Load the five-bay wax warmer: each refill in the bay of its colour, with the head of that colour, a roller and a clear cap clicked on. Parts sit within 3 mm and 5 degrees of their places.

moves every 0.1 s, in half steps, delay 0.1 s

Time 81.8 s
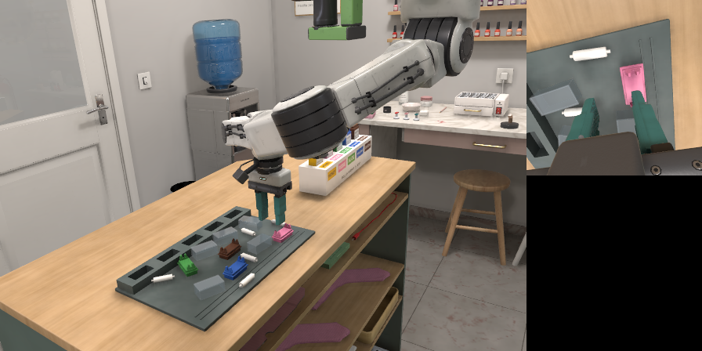C520 R498620494500600500580500440040e514541416

R525498486
R516500492500498500500
hold
hold
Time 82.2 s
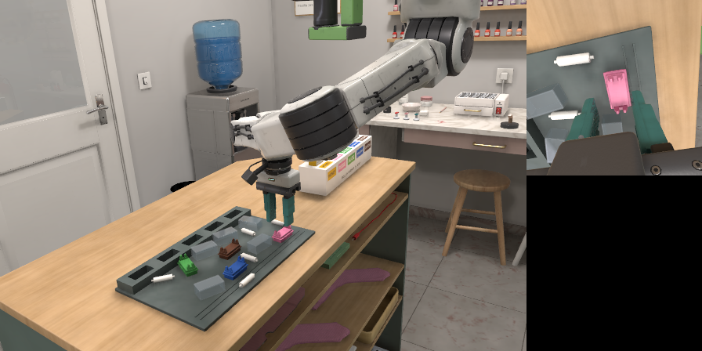C520 R503620492500600500581500441040e517541413

hold
R506508498500502500500
R509520496500504500500
R507532497
R502538499
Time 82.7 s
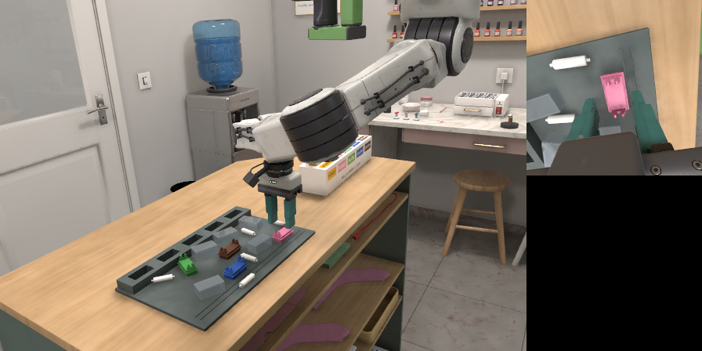C520 R503622492500600500580500440040e517542413

R500534500
R500522500
R502512499
hold
